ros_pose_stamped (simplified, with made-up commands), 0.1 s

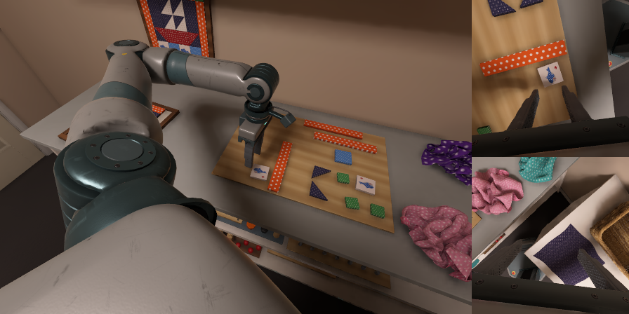R 453 -365 274, 0 0 -100, -32 -95 0, 128. L 406 366 70, -1 0 -100, -91 -41 0, 52. Base. Head 52 50. Camera 101 61 582, 39 51 -77, 79 -61 0
right_pose: {position: {x: 0.4525, y: -0.3652, z: 0.2739}, orientation: {x: -0.986, y: 0.164, z: -0.001, w: 0.000}}
right_gripper: {position: 0.1280}
left_pose: {position: {x: 0.4057, y: 0.3659, z: 0.0698}, orientation: {x: 0.841, y: -0.541, z: -0.003, w: 0.000}}
left_gripper: {position: 0.0525}
base: {forward: 0.0000, left: 0.0000, turn_left: 0.000}
head: {pan: 0.911, tilt: 0.873}

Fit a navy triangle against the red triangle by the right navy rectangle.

right_pose: {position: {x: 0.4525, y: -0.3654, z: 0.2739}, orientation: {x: -0.986, y: 0.164, z: -0.001, w: 0.001}}
left_pose: {position: {x: 0.4406, y: 0.2955, z: 0.0699}, orientation: {x: 0.774, y: -0.633, z: -0.003, w: 0.000}}
base: {forward: 0.0000, left: -0.0001, turn_left: 0.000}
head: {pan: 0.910, tilt: 0.873}
